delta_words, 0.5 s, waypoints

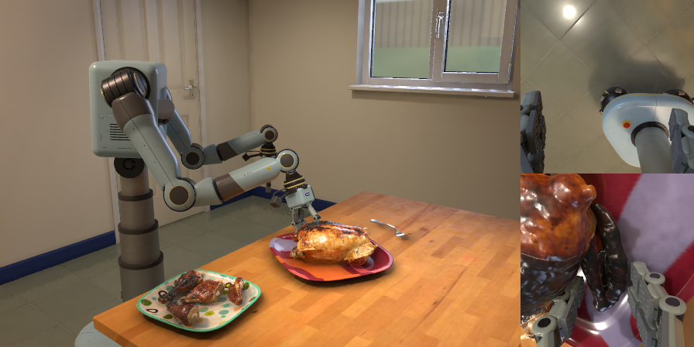R 144 525 1286, 31 91 -27, -63 41 66, 45. L 18 565 1924, -5 100 0, 8 0 -100, 104. Camera 1303, 0 25 97, 100 2 0

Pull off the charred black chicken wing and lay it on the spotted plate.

R down 3 close 13 L right 0
